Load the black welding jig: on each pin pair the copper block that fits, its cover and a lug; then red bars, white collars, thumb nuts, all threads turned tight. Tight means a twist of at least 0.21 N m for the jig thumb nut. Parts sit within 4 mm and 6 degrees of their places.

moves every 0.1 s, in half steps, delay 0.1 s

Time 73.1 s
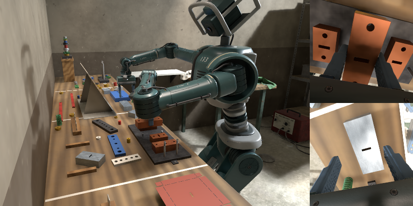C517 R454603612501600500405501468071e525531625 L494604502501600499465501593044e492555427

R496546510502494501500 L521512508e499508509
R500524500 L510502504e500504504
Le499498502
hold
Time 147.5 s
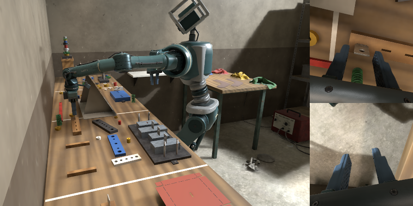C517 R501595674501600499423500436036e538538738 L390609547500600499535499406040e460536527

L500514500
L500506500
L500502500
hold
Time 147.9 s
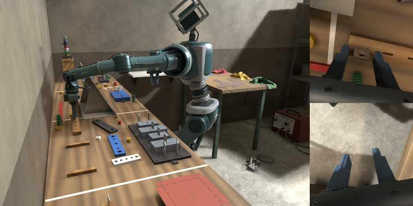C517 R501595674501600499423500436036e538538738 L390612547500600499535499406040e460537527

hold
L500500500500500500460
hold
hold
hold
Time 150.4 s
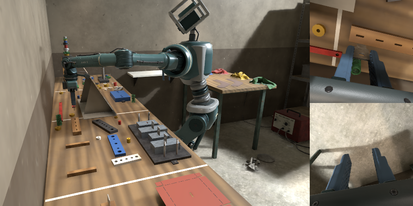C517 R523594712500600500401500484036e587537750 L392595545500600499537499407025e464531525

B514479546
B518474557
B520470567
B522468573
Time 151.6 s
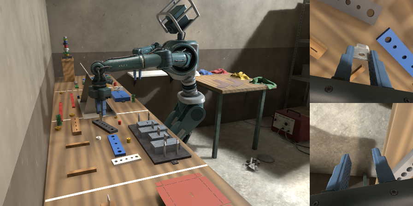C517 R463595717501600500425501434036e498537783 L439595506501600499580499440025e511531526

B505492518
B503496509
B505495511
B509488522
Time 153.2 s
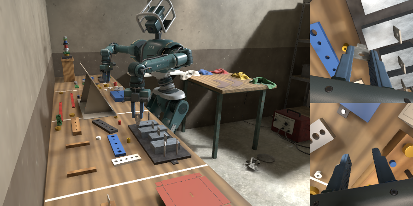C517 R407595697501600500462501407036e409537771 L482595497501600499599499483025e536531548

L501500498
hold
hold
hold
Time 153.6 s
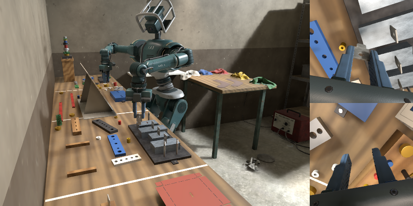C517 R407594696501600500463500407036e409537771 L482595497501600499599499483025e536531548

R488490504499502497500 L501494506500486500500
R476482508499506497500 L504488512500470500500
R459482512498510496500 L506488516500462500500
R448486514497512493500 L506492516500462500500
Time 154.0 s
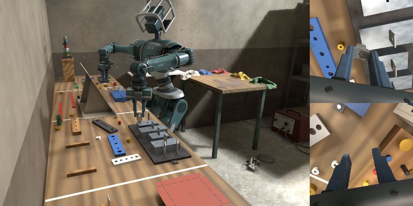C517 R404592697502600500460500408036e410537772 L482593499501600499600499497025e538531548

R437490517496514491500 L506496513500462500500
R431494515496516491500 L505498515500460500500
R427498510495518492500 L506500516500460500500
R429498504494520491500 L506502516500462500500
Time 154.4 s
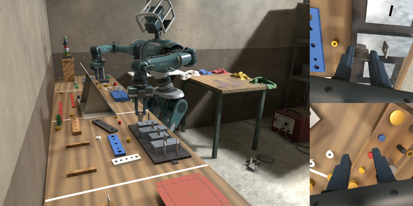C517 R391590700508600496451501413036e411537773 L483592502501600499597499525025e541531549

R428500497494522491500 L506502516503462499500
R432502492494522491500 L506502516503460499500
R434504484494522491500 L505502515500460500500e512494503
R439506477492522490500e474498462 L505502515500462500500
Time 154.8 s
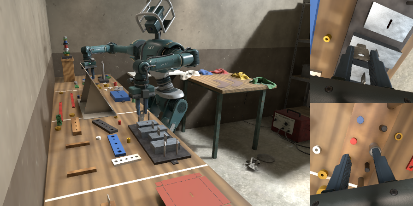C517 R376590699514598490438501422036e408537769 L485593505501600500586499551025e544531549

R444506469491522492500 L506500516500462500500
R450506463491522492500 L508502514500462500500
R456508458491520492500 L508502514500462500500
R458510450490520494500 L505502515500460500500
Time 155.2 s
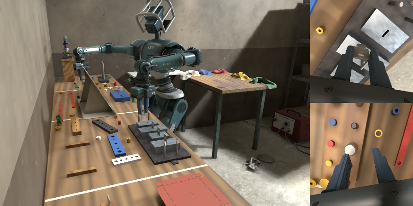C517 R364591692519596481426501432036e402538762 L486593508501600500569500573025e547531550

R464512441490522494500 L505504515500460500500
R471512434490522494500 L505504515500462500500
R475512427490522494500 L506504516500462500500
R479514425489520495500 L506504516500462500500
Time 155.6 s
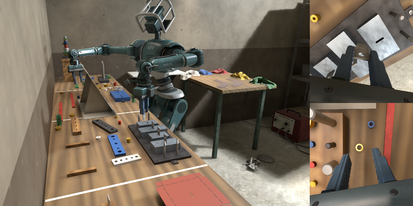C517 R357594678521593470416501446036e396540749 L487594512501600500543500590025e551532551

R485516424489520495500 L506504516502460501500
R489516424490518496500 L505506515502460501500
R494516427490516496500e489504457 L506506516500462500500
R497518434492514497500e491504461 L506506516500462500500
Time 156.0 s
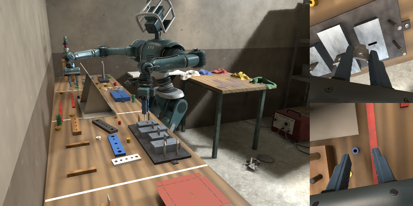C517 R354597664520590462410501456036e394542741 L488595514500600500519500598025e553533551

R498518444494512498500e496512469 L506506516500462500500
R500520455494510498500e496514473 L506508513500460500500
R499518471 L505508515500460500500
R501516487 L506510516500462500500
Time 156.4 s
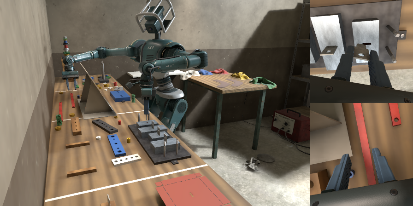C517 R354601653518588457407501464036e392544734 L489596517500600500491500600025e556534552

R502508494 L505514515500464500500
L506518513500466500500
R500500500500502500500 L505512508500478500500
L501504503
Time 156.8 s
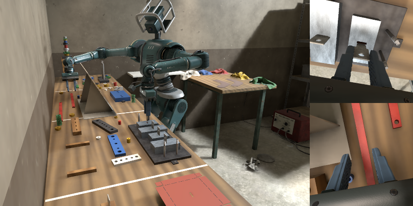C517 R354602652518588456407501464036e392545732 L491599520500600499466501594025e558535553

hold
hold
R497522501 L498502499
R496546500497500501500 L498506499
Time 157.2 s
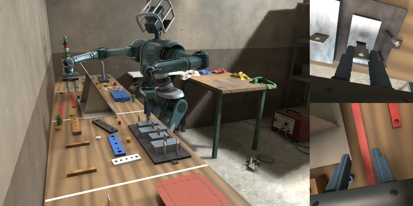C517 R354603652518588456407501465036e392546732 L490600520500600499465501594025e558535553

R497556498 L498512499
R498548499 L500514500
R501538498 L500518500
R500532500 L500520500
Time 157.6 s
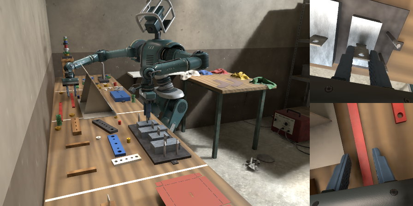C517 R353613651518588455406501465036e393550731 L490602520500600499465501594025e558535553

R500524500 L500520500
R500518500 L500514500
L500508500
hold
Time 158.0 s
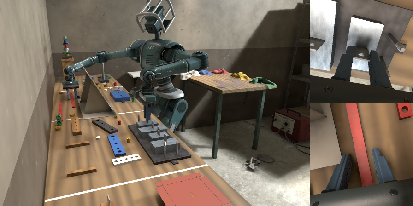C517 R353617651517588455406501465036e393552730 L490605520500600499465501594025e557536552

hold
R500500500500500500464 L500502500502498501515
hold
L500502500500500500500
hold
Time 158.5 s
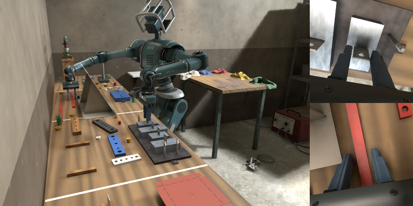C517 R353618651517588455406501465023e393552730 L490606520500600500464500593039e557536552

hold
hold
R500486500 L500492500
R498460499 L500476500
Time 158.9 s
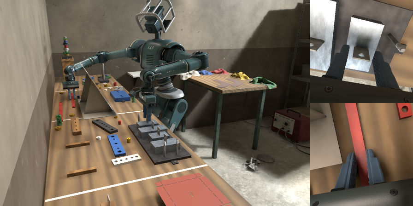C517 R353617651517588455406500465018e393552730 L490606520500600500465500594040e557536552

R496426500 L501464506500502500500
R498402503 L508460514
R498394506 L512466529500504500500
R499390509 L520474543500506500500
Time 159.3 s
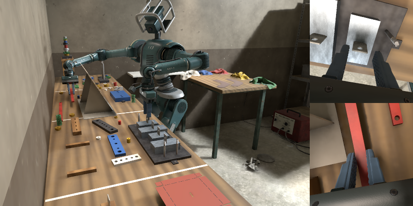C517 R353605652517588455406501465018e392547732 L491600522500600500466500594040e559536553

R500390514 L524484556500508500500
R502390520 L525488561500510500500
R501394529 L527490562500510500500
R503394533e508452524 L525492561500510500500
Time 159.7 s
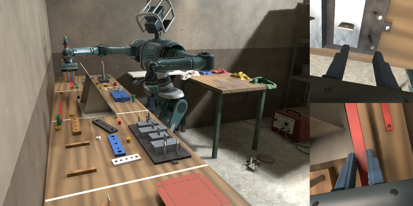C517 R353583655517588456407500464018e392538736 L495595532500600500471500596040e566538556

R506396539 L527496562500508500500
R509400546 L526498564500508500500
R513404551498502499500 L525498561501508498500
R519408555 L524500558501510498500e525518521
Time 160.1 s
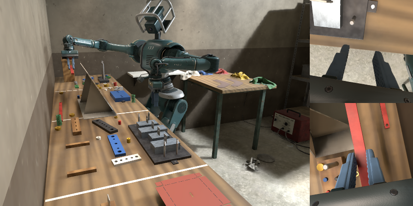C517 R355560664517588455407500464018e395528743 L501594547499600499478501597040e575542562

R531416560 L522502554501508498500e526520519
R545428564 L519504548500508500500
R562452563 L516508541500506500500
R579484555 L513512532500504500500
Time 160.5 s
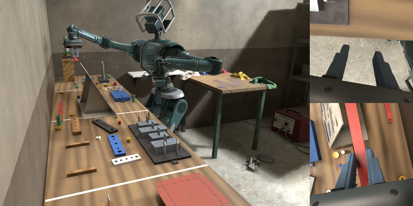C517 R362544677517588455406500465018e400525755 L505594558500600499484501599040e580545566

R586518540 L509512520
R584548525
R572574513
R561588505 L500500500
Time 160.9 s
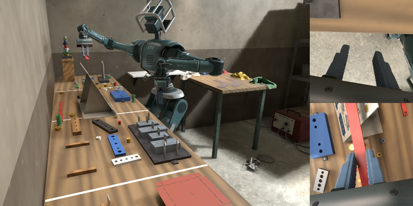C517 R379549685517588455406500465018e408531769 L506596561500600499485501599040e581546567

R548594500
R534594498500498500500
R522586500
R512574500
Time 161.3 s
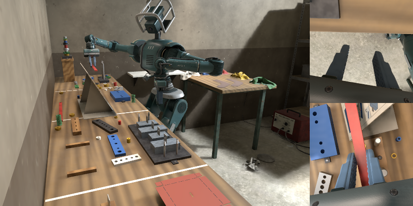C517 R387566685517588455406500465018e412535774 L506596562500600499485501599040e581546567

R506550499
R502522501
hold
L500500500
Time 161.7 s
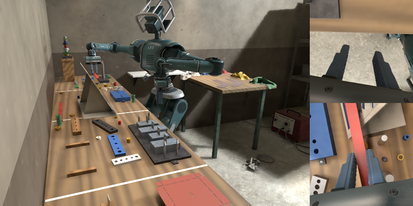C517 R389578685518588455407500464018e413537776 L506596561500600499485501599040e581546567

hold
R500494500e501492498 L500496500
R500482500e500478500 L500484500e500488500
R500466500e500464500 L500468500e500472500
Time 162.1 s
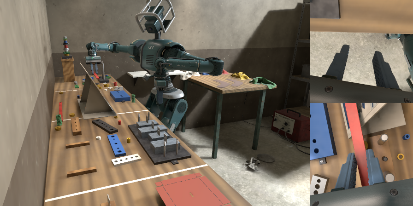C517 R389577685518588455407501465018e413537776 L506595561500600499485501599040e581545567

R500452500e500456500 L500456500e500460500
R500442500e500452500 L502446501e500452500
R502442501e500452500 L500444500e500452500
R502446501e500452500 L500450500e500452500
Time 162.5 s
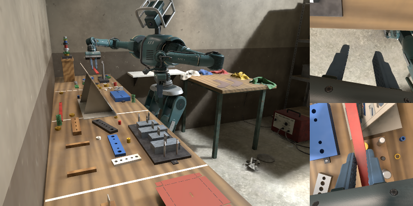C517 R389567685517588455407500465018e413528776 L506585562500600499485501599040e581538567

R500452500e500452500 L500454500e500452500
R500452500e500452500 L500454500e500452500
R500454500e500452500 L500458500e500454500
R502466501e502456501 L500468500e502456501
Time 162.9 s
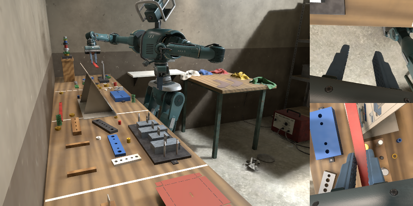C517 R389556685518588455407501464018e413516776 L506574562500600499485501599040e581526567

R500482500e502474501 L500484500e500470500
Le500490500
hold
L501498498
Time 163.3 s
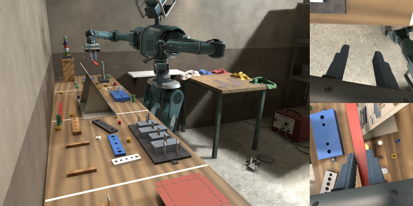C517 R389554685518588455407501465018e413512776 L506572562500600499485501599040e581522567

hold
hold
B500500496
B499500489
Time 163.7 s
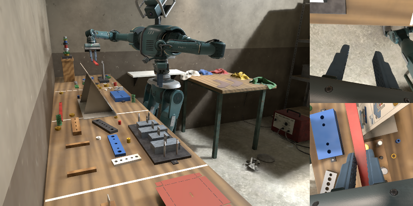C517 R389554685517588455406501465018e413512776 L506572561500600499485501599040e581522567

B498500479
B498499469
B497499460
B497499452
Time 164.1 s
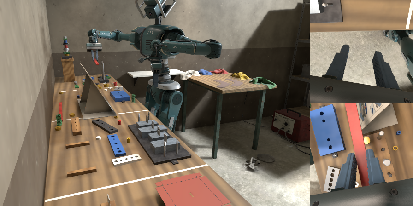C517 R390554694514588454404500471018e419512781 L499572562500600499491501600040e575522564

B496499444
B495499436
B495499430
B495498425
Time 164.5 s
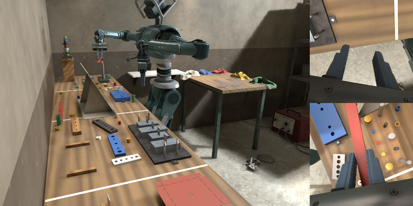C517 R395554715506588452401501488018e437512796 L480572567500600499508501600040e557522556

B495498421
B494498418
B494499416
B494499415
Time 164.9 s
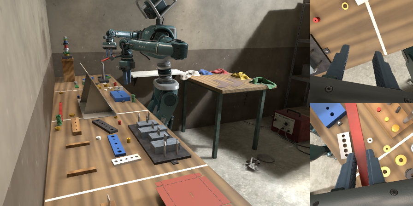C517 R408554742495588452401501511018e467512811 L457572579500600499531501595040e530522550

B494499415
B494498416
B494498419
B494498423
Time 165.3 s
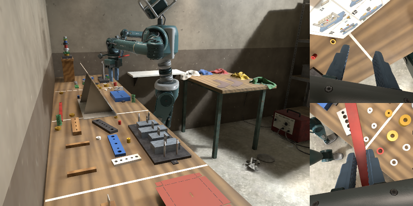C517 R431554770482588455407500537018e510512820 L433572600500600499556501583040e492522553

B495499428
B496499434
B496499440
L500500500 B496499448
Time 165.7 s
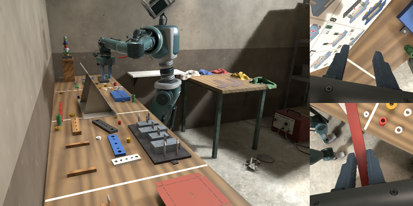C517 R449554783475588459415500553018e533512820 L422572615499600499569501572040e474522558

B497499456
B498499465
B498499474
B499499483
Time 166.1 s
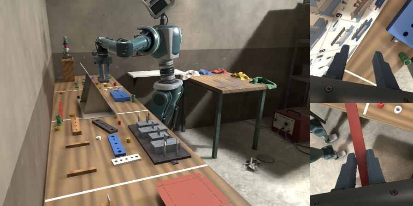C517 R464554792470588462423500563018e555512816 L415572629499600499578501563040e457522566

hold
hold
hold
hold
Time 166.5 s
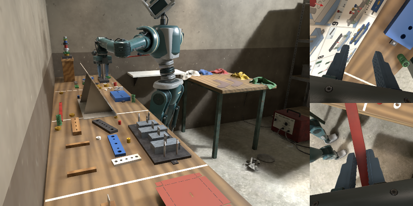C517 R465554792469588463424501564018e557512816 L414572630499600499579501562040e456522567

hold
hold
hold
L498470499
L494440498
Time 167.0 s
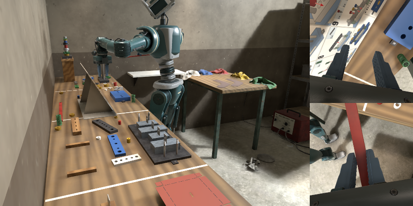C517 R465554792469588463424501564018e556512816 L414572630499600500579501562040e456522567

L483414501500502500500
L471406501498504499500
L453402499498506499500
L438408496500508500500
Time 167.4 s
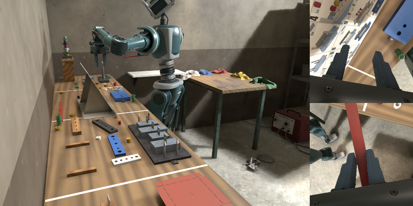C517 R465554792469588463424500564018e556512816 L408551630500600499580501560040e448518570

L423420494500508500500
L412436486500510500500
L402458475500512500500
L399482464500514500500
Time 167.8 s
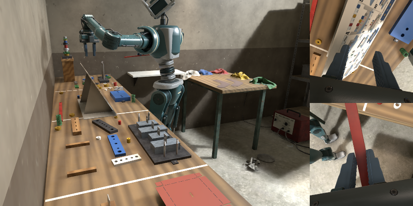C517 R465554792469588463424500564018e556512816 L391537627500600500584500554040e438510576

L402512452500514500500
L410536445500514500500
L423558439499512502500
L435574438499510502500
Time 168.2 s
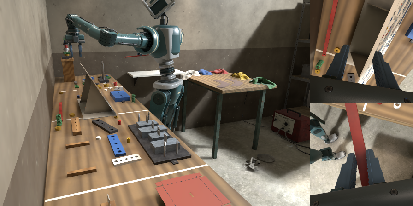C517 R465554792469588463424500564018e556512816 L374541618501600500589499546040e434509579

L448586436499510502500e503506499
L458594440499508502500
L466598445501506503500
L472606451500506500500
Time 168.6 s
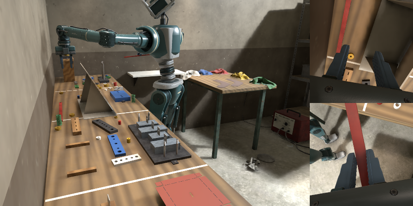C517 R465554792469588463424500564018e556512816 L364559606501600500592500540040e434510579

L477608457500506500500
L483610463
L489612469499502502500
L492612476499502502500
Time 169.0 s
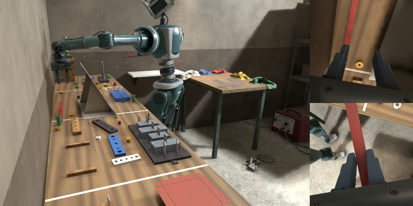C517 R465554792469588463424501564018e556512816 L360581597501600500593499537040e432513580

L492608486502502501500e474512522
L496602491e472514525
L496586495
L499568497
